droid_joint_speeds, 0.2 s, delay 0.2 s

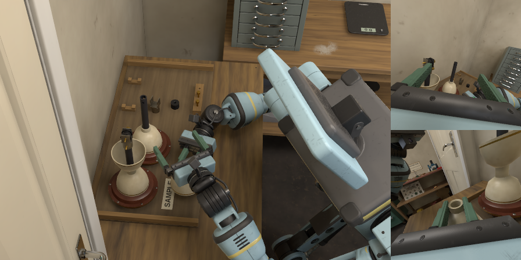R joints -1 38 25 125 -66 40 -63, 422 -326 122, 74 66 -11, 66 -75 -9, 32. L joints 84 -9 -52 91 -112 35 -20, 468 -272 323, 9 -100 3, -100 -9 -1, 110. Torso joints 335. Base. Camera 822 651 1523, -27 -60 -76, -92 40 1

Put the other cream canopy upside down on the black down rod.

[-0.76, 0.59, 0.45, 0.32, 0.36, -1.23, 1.67, 0.75, -0.01, 0.00, 0.00, 0.01, 0.00, 0.00, 0.00, 0.00, 0.003, 0.000, 0.000, 0.00]
